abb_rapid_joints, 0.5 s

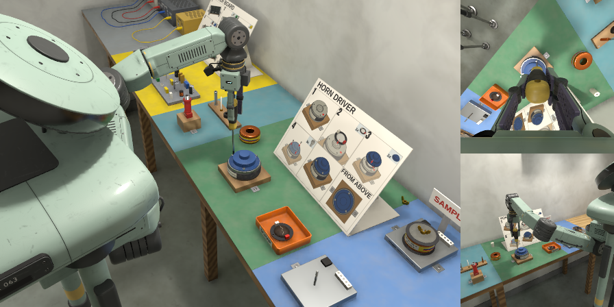R joints -72 116 80 85 65 101 -141, 703 221 235, 1 0 -100, 84 54 1, 31. Torso joints 618. Base. Camera -5 -594 924, 51 60 -62, 76 -65 0
MoveAbsJ [-72.1,115.5,80.1,84.9,65.2,100.9,-140.5], vmax, fine, tool0;
g_MoveTo 30.7;
Set_torso [617.6];
Set_base [0.0,0.0,0.0];

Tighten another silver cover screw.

MoveAbsJ [-70.7,111.0,76.3,84.8,69.8,104.5,-93.1], vmax, fine, tool0;
g_MoveTo 0.3;
Set_torso [616.1];
